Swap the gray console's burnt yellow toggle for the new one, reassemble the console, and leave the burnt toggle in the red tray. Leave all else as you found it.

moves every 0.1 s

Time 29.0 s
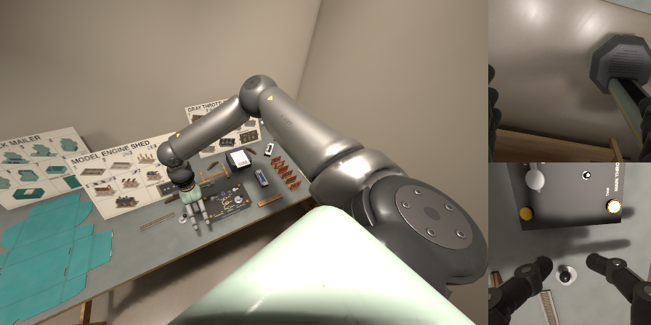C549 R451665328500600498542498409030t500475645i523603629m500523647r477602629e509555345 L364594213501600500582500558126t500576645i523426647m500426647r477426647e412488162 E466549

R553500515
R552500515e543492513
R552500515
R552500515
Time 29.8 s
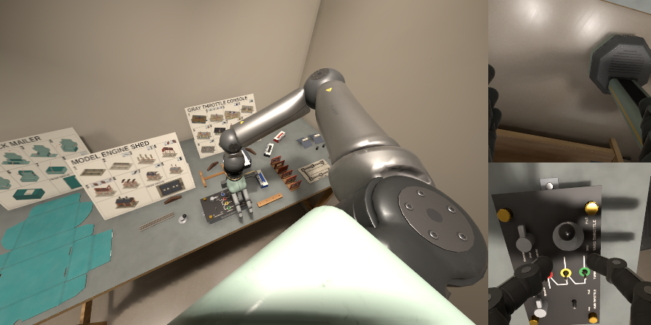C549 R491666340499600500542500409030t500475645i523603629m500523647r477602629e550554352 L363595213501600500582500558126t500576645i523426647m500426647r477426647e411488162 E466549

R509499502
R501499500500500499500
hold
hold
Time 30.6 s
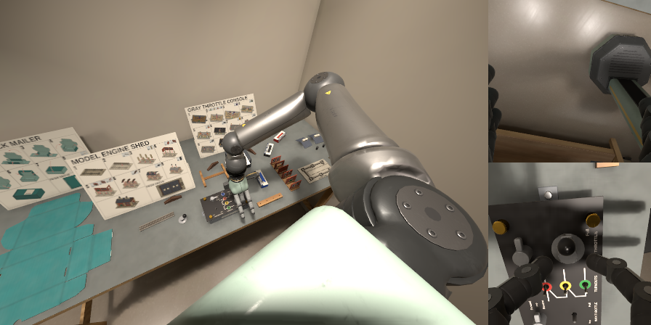C549 R492670341500600500542500409030t500475645i523603629m500523647r477602629e551556353 L363595213501600500582500558126t500576645i523426647m500426647r477426647e411488162 E466549

R500517500
R500509499
R501502499
hold
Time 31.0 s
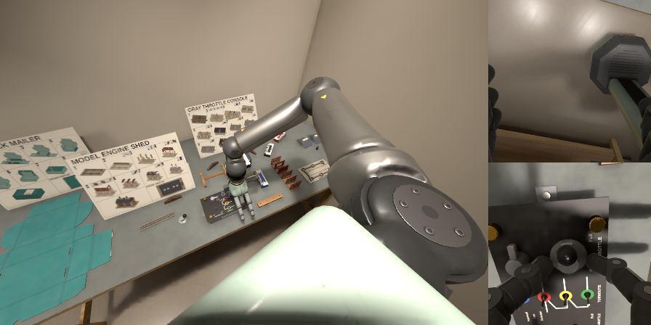C549 R492674341500600500542500409030t500475645i523603629m500523647r477602629e550559353 L363595213501600500582500558126t500576645i523426647m500426647r477426647e412488162 E466549

Rt500502500m500498500
Rt500505500m500495500
hold
Rt500505500m500495500
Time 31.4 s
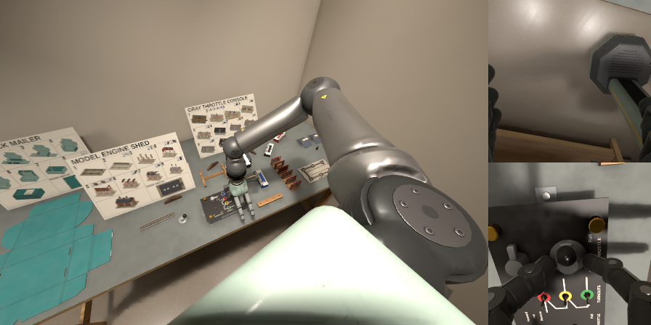C549 R492674341500600500542500409023t500479645i523603629m500519647r477602629e550559353 L363595213501600500582500558126t500576645i523426647m500426647r477426647e412488162 E466549

Rt500505500m500494500
Rt500505500
Rt500505500m500494500
Rt500505498i500499501m500492497r500499501
Rt500513494i500494505m500479490r500498502
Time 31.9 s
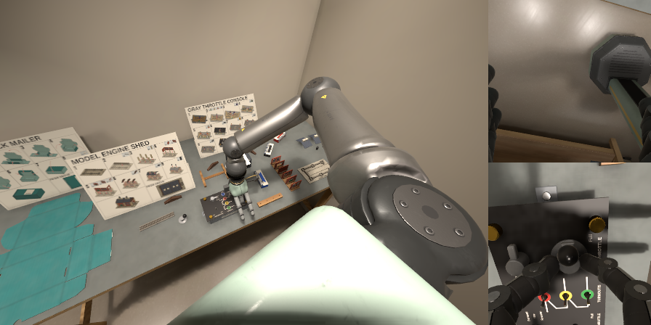C549 R492674341500600500542500409017t500482646i523603629m500516648r477602629e550559353 L363595213501600500582500558126t500576645i523426647m500426647r477426647e412488162 E466549

Rt500521490m500468482r500495504
Rt500522489i500494505m500467481r500494505
Rt500523489i500494505m500467481r500494505
Rt500520491i500494505m500470484r500494505
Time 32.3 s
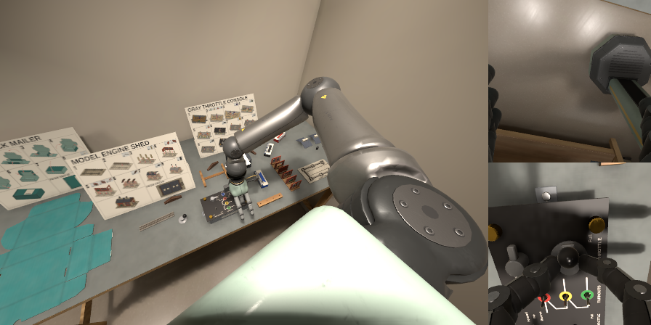C549 R492674341500600500542500409013t500483644i523597634m500514646r477598633e550559353 L363595213501600500582500558126t500576645i523426647m500426647r477426647e412488162 E466549

Rt500514495i500493505m500478490r500493505
Rt500510496i500493505m500484493r500493504
Rr500493504
Ri500495503r500493504
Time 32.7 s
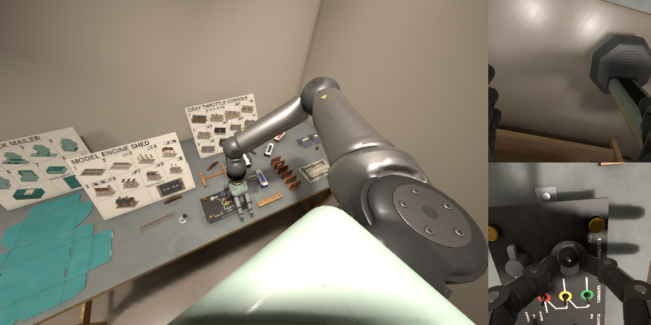C549 R492674341500600500542500409014t500483645i523589640m500515647r477589639e550559353 L363595213501600500582500558126t500576645i523426647m500426647r477426647e412488162 E466549

R500499499i500497502r500494504
Rr500494503
Ri500498501r500494503
Ri500500499r500494503
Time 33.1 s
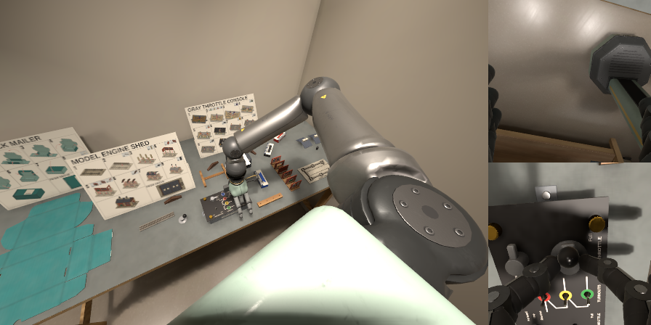C549 R492674341500600500542500409015t500483645i523586642m500515647r477582643e550559353 L363595213501600500582500558126t500576645i523426647m500426647r477426647e412488162 E466549

hold
Ri500498501
R500498499i500495503
R500495499
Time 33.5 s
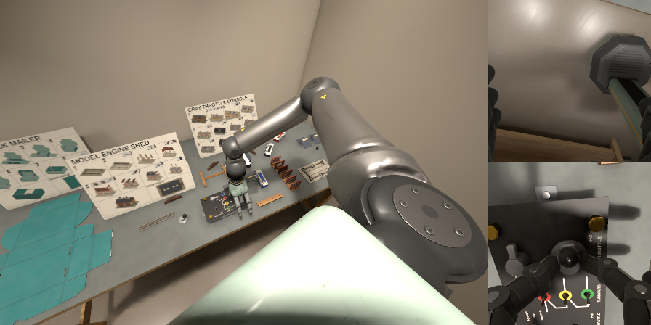C549 R492674340500600500542500409015t500483645i523585642m500515647r477578645e550559353 L363595213501600500582500558126t500576645i523426647m500426647r477426647e412488162 E466549

R498489499
R493482498t500513495i500499500m500480491
R482484493t500511496m500483493
R466491489
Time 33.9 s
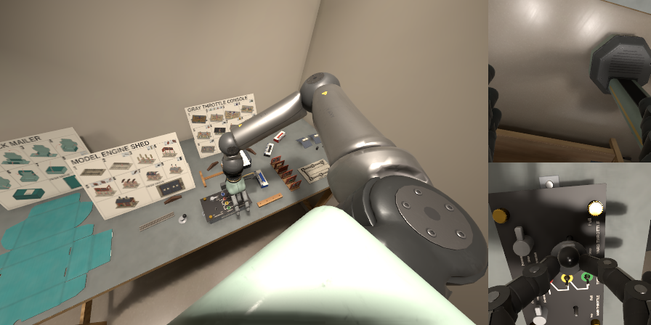C549 R489669340500600500542500409014t500483645i523580644m500515646r477578645e547556353 L363595213501600500582500558126t500576645i523426647m500426647r477426647e411488162 E466549

R454496487i500498501e452500498
R450499485499500500500i500497501e449502495
R450499485e451504492
R451499485e452505490
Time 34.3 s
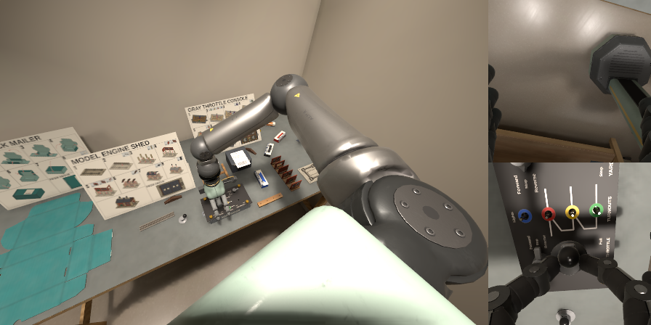C549 R467667333501600499542499409015t500483645i523578645m500515647r477578645e527557350 L363595213501600499582500558126t500576645i523426647m500426647r477426647e412488162 E466549

R452499485e452506487
R453501486499500500500e455508483
R458508488e458511482
R469519490
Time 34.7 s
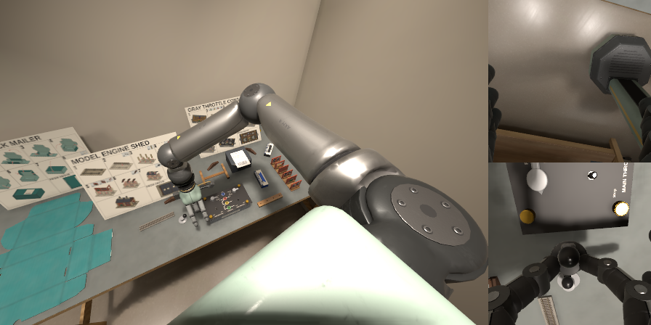C549 R446669327502600498542497409015t500483645i523577645m500515647r477578645e507560344 L363595213501600500582500558126t500576645i523426647m500426647r477426647e412488162 E466549

R481525494
R492526498t500512496m500481492
R499518499t500514494m500478490
R502508500t500513495m500480491r500499500
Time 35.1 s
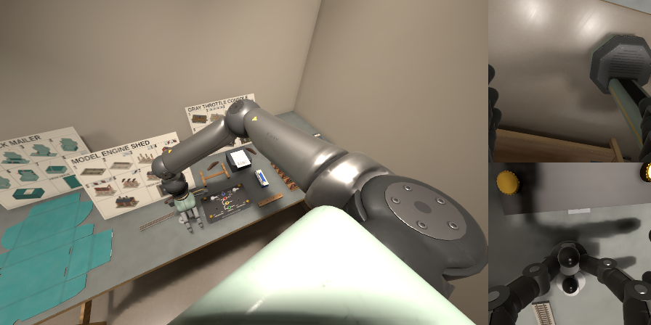C549 R441679326502600497542497409014t500483645i523577645m500515646r477578645e500567339 L364595213501600500582500558126t500576645i523426647m500426647r477426647e413488162 E466549

Rt500510496m500483493
hold
hold
R502504500r500501500
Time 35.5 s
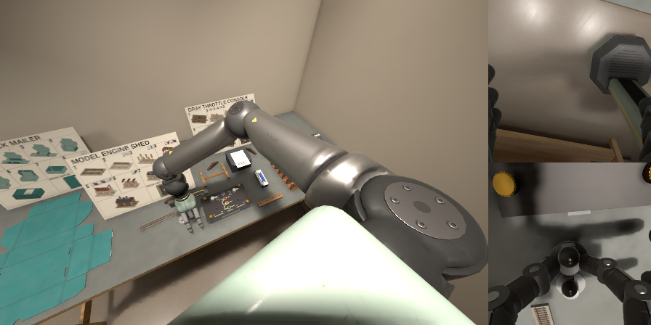C549 R440680326501600498542497409014t500483645i523577645m500515647r477577645e500568339 L363595213501600500582500558126t500576645i523426647m500426647r477426647e412488162 E466549

R503508501
R503509501
R502507501t500508497m500487495
R502504499500499500500t500503499m500496498
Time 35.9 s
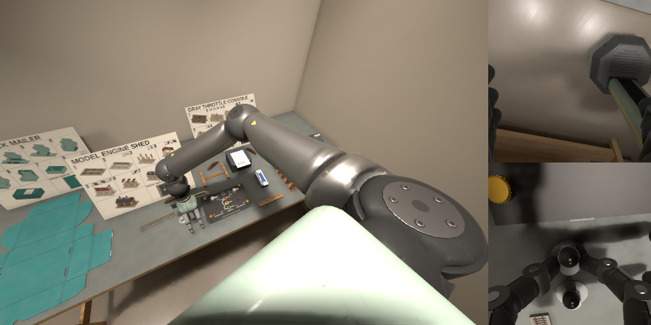C549 R441683326501600498542497409014t500483645i523577645m500515647r477578645e500570339 L363595213501600500582500558126t500576645i523426647m500426647r477426647e412488162 E466549

Rt500499500m500501500
R501499500
Rt500499500
Rt500499500m500500499
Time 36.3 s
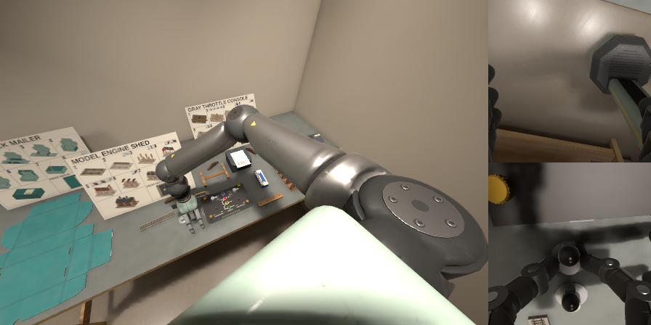C549 R441684326501600498543497410018t500481645i523577645m500517647r477578645e500570339 L363595213501600500582500558126t500576645i523426647m500426647r477426647e412488162 E466549

Rt500497500m500502500
Rt500493500i500508496m500507500r500508496
Rt500493500i500514492r500515492
Rt500496500i500514492m500505500r500519488
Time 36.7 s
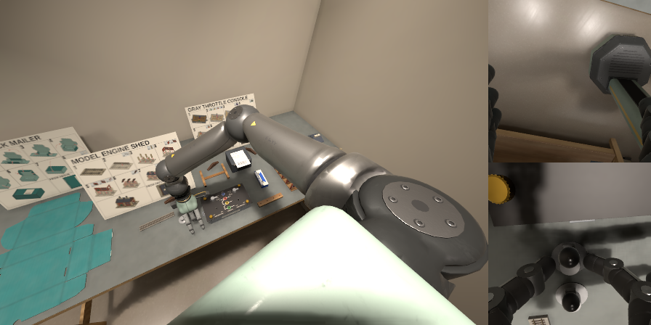C549 R441684326501600498543497410025t500478645i523580644m500520647r477581644e500570339 L363595213501600500582500558126t500576645i523426647m500426647r477426647e412488162 E466549

Ri500513492r500515490
Ri500510493r500511492
Ri500509494r500507495
Ri500507495r500504497
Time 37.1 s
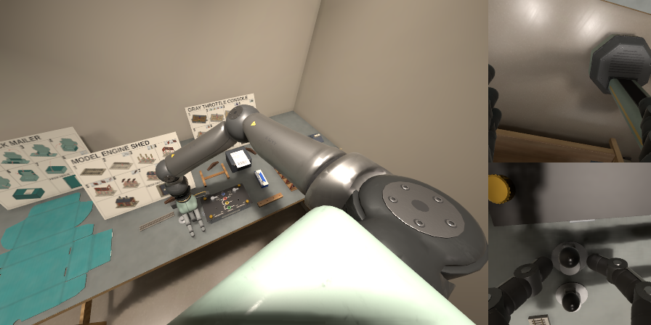C549 R441684326501600498543497410031t500475645i523597633m500524647r477601631e500570339 L363595213501600500582500558126t500576645i523426647m500426647r477426647e412488162 E466549

Ri500505496m500499500
Rr500501499
hold
R501497499i500503498
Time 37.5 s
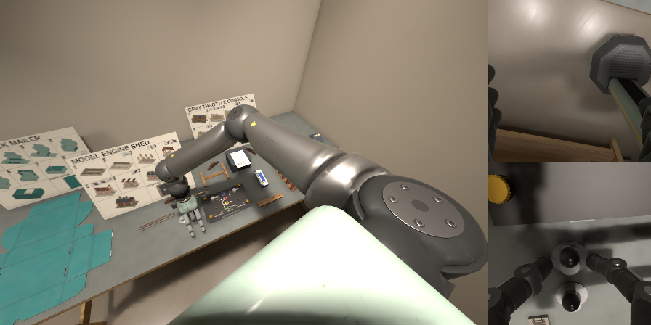C549 R441684326501600498543497410030t500475645i523600631m500523647r477602630e500570339 L363595213501600500582500558126t500576645i523426647m500426647r477426647e412488162 E466549

R501488499
R502477500i500502498
R506469502
R510466506500499500500
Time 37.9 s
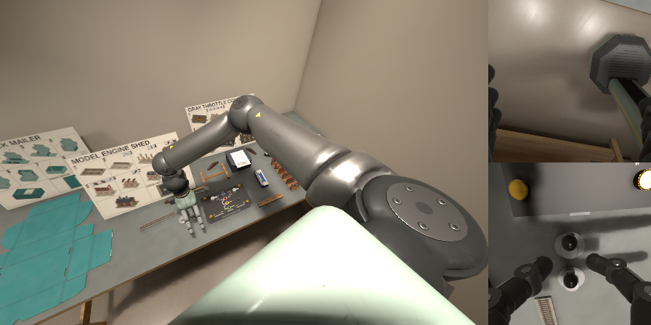C549 R442673327501600498543498410030t500475645i523603629m500523647r477603629e502565341 L364595213501600500582500558126t500576645i523426647m500426647r477426647e412488162 E466549

R520472512500496500500e519476511
R530482519501494500500
R536491523501494500500
R537497523501494500500
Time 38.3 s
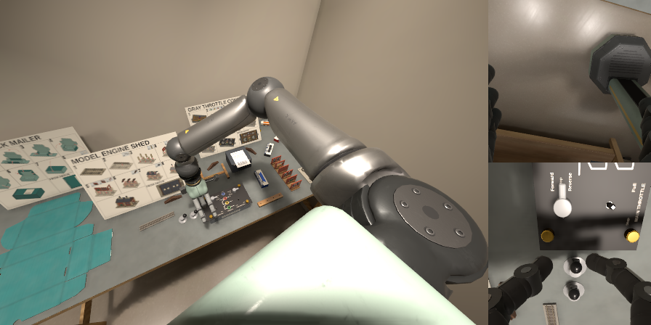C549 R453667334501600499550499413030t500475645i523602629m500523647r477603629e514557347 L364594213501600500582499558126t500576645i523426647m500426647r477426647e412488162 E466549

R530499519500495501500
R522500513500496500500
R511499506
R504499501
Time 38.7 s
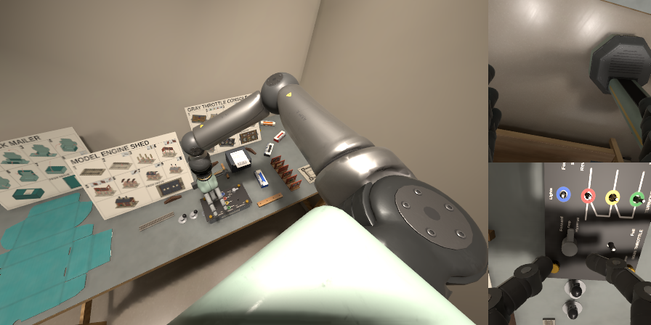C549 R461666340500600500555500416030t500475645i523602629m500523647r477603629e522555349 L363594213501600500582500558126t500576645i523426647m500426647r477426647e412488162 E466549

hold
hold
R502507500
R503514500
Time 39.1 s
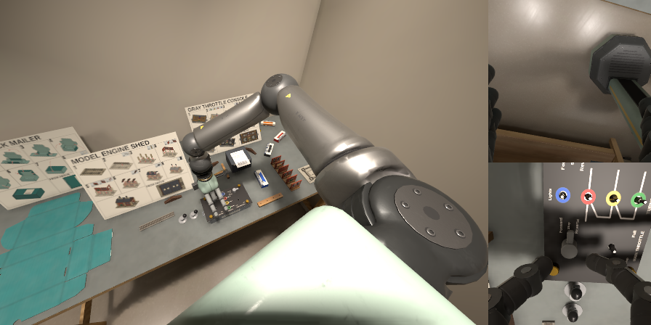C549 R462669340501600500554500416030t500475645i523602629m500523647r477603629e523556350 L363594213501600500582500558126t500576645i523426647m500426647r477426647e412488162 E466549

R503517500
R502514500501500501500
R501508500
R501502499
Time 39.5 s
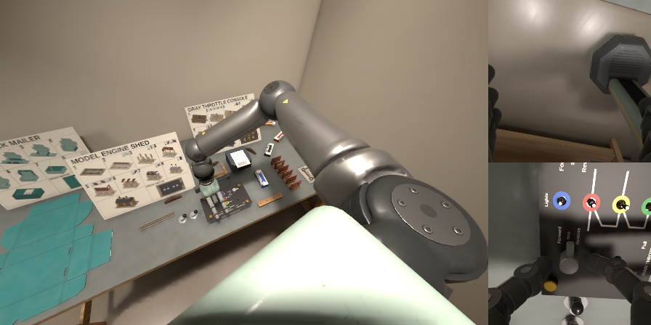C549 R462674340500600500554500416030t500475645i523602629m500523647r477603629e522560349 L363594213501600500582500558126t500576645i523426647m500426647r477426647e412488162 E466549

hold
Rt500502500m500498500
Rt500505500m500495500
Rm500495500
Rt500505500m500495500
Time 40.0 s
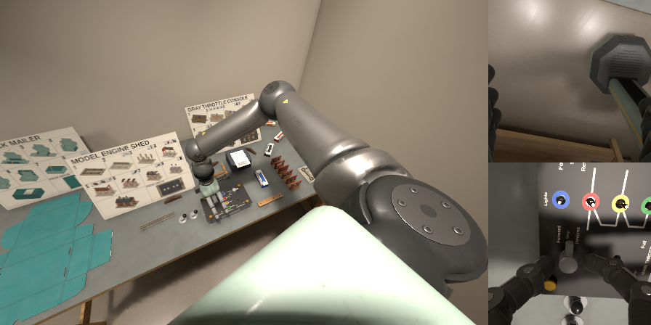C549 R462674340500600500554501416024t500478645i523602629m500519647r477603629e522560349 L363594213501600500582500558126t500576645i523426647m500426647r477426647e412488162 E466549

Rt500505500m500495500
Rt500505500m500495500
Rt500505500m500495500
Rt500501500m500498500
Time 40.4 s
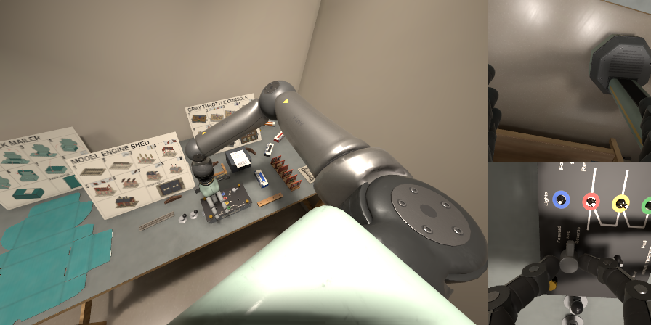C549 R462674340500600500554501416016t500482645i523602629m500515647r477603629e522560349 L363594213501600500582500558126t500576645i523426647m500426647r477426647e412488162 E466549

Rt500508497i500498502m500487495r500498502
Rt500516493i500494505m500475487r500495504
Rt500522489m500466480r500494505
Ri500494505m500468481r500494505
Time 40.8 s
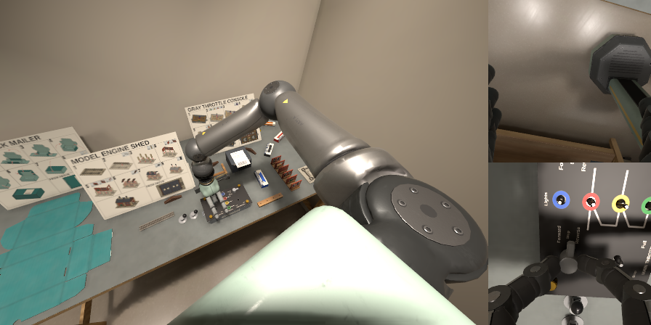C549 R462674340500600500554501416012t500484644i523598633m500513646r477599633e522560349 L363594213501600500582500558126t500576645i523426647m500426647r477426647e412488162 E466549

Rt500522489i500494505m500468482r500494505
Ri500494505r500494505
Ri500493505r500493505
hold
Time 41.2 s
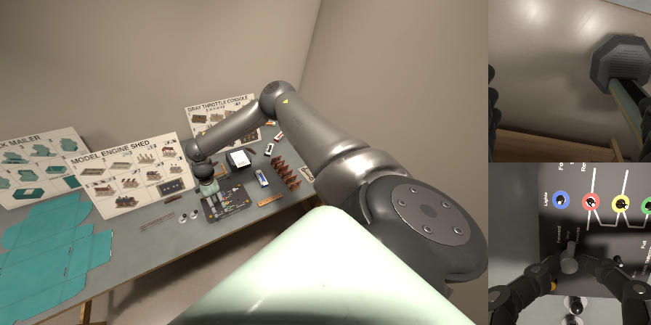C549 R462674340500600500554500416011t500484644i523592638m500513646r477592638e522560349 L363594213501600500582500558126t500576645i523426647m500426647r477426647e412488162 E466549

R501496500
R501492499i500497502r500497502
R498485495
R493481489500501500500
